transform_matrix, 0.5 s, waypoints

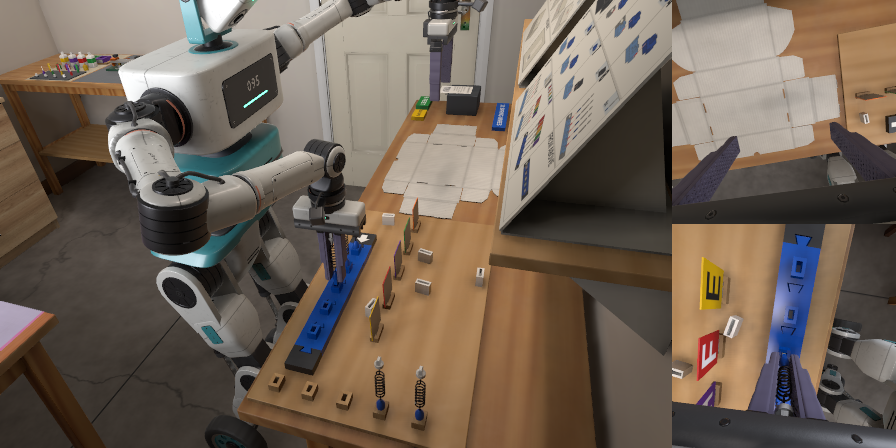R 368 -162 70, 0 -1 -100, -100 -5 0, 15. L 466 362 284, 0 0 -100, 0 -100 0, 128. Base. Camera 692 -838 700, -35 75 -56, 93 37 -8
right matrix: 0.045 -0.999 0.001 0.368 -0.999 -0.045 -0.006 -0.162 0.006 0.000 -1.000 0.070; gripper: 0.015
left matrix: 1.000 0.002 0.000 0.466 0.002 -1.000 -0.001 0.362 0.000 0.001 -1.000 0.284; gripper: 0.128
base: 0.000 0.000 0.000

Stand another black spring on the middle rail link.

right matrix: 0.044 -0.999 0.001 0.368 -0.999 -0.044 -0.005 -0.162 0.005 -0.001 -1.000 0.054; gripper: 0.000
